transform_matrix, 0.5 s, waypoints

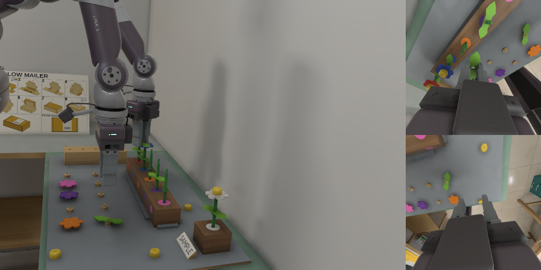R 372 -241 183, 0 0 -100, 0 -100 0, 40. L 500 37 182, -1 0 -100, -83 -56 1, 18. Base. Camera 268 -1025 491, 36 90 -25, 93 -35 10
right matrix: 1.000 0.000 -0.003 0.372 0.000 -1.000 -0.002 -0.241 -0.003 0.002 -1.000 0.183; gripper: 0.040
left matrix: 0.561 -0.828 -0.007 0.500 -0.828 -0.561 0.001 0.037 -0.005 0.005 -1.000 0.182; gripper: 0.018
base: 0.000 0.000 0.000

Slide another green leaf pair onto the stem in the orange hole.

right matrix: 1.000 0.000 -0.004 0.372 0.000 -1.000 -0.002 -0.241 -0.004 0.002 -1.000 0.183
left matrix: 0.430 -0.903 -0.002 0.536 -0.903 -0.430 -0.001 0.037 0.000 0.002 -1.000 0.176; gripper: 0.000
